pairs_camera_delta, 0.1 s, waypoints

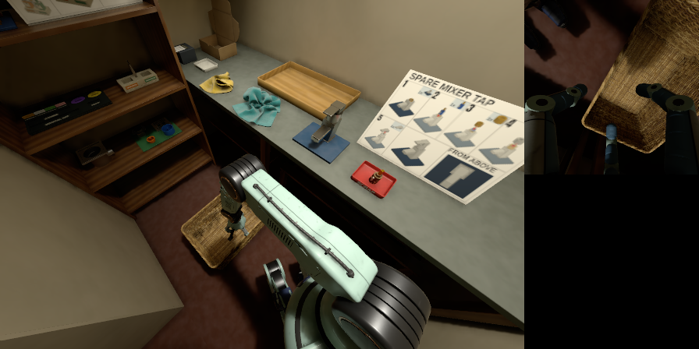R -126 300 973, 4 59 81, -73 -54 42, 79, tips 0 -48 147, 42 24 147, -41 24 147. Base. Head -18 56. Camera 1393, 0 -56 -83

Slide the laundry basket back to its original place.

position x=-1 y=-17 z=-23 rotation rx=-1.3 ry=+1.2 rz=-0.9 grip=+1 thumb thumb_x=+0 thumb_y=+0 thumb_z=+0 index index_x=+0 index_y=+0 index_z=+0 middle middle_x=+0 middle_y=+0 middle_z=+0 | base forward=+0 left=+0 turn_left=+0.0 | head pan=+0.6 tilt=+0.1
